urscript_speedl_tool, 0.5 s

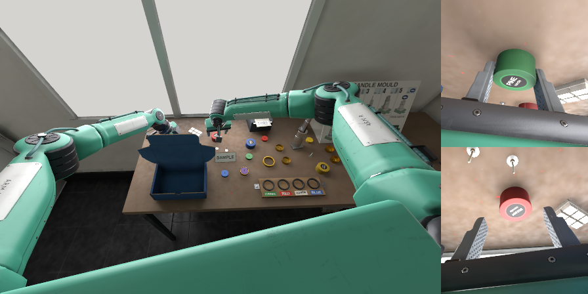R -17 636 582, -7 94 32, -98 0 -20, 74. L -188 687 543, 47 88 -1, 0 1 100, 50. Base. Head -12 52. Camera 709, 0 79 61, 100 0 0

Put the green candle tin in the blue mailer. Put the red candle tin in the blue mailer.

speedl(in_tool([-0.005, 0.001, 0.094, 0.00, 0.00, -0.01]), a=5) # right
rq_move(83) # right
speedl(in_tool([0.000, 0.000, 0.000, 0.00, 0.00, 0.00]), a=5) # left
rq_move(150) # left
set_base([0.000, 0.000, 0.000])
set_head([0.00, 0.00])
